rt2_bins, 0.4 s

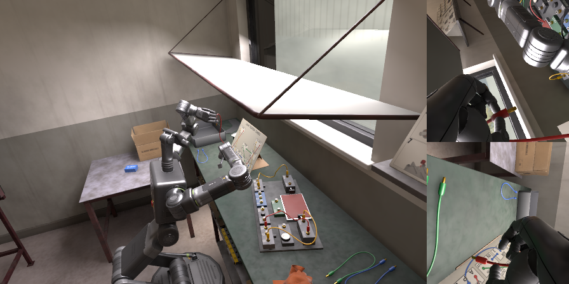R 467 168 160, 63 26 -73, -50 86 -12, 14, tips 17 27 107, 17 67 108, 6 44 74, -10 40 66, -22 39 59. L 412 144 466, 89 11 -44, -13 99 0, 1, tips 19 -34 106, 18 -56 109, 6 -45 63, -10 -43 56, -22 -42 51. Base. Camera 23 -1288 1025, 21 88 -42, 95 -29 -13

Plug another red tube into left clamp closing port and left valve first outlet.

0 139 135 118 167 94 145 218 128 128 128 128 128 128 128 128 128 128 128 128 128 128 128 128 128 128 128 128 128 255 128 128 128 128 128 128 128 128 128 128 128 128 128 128 128 128 128 128
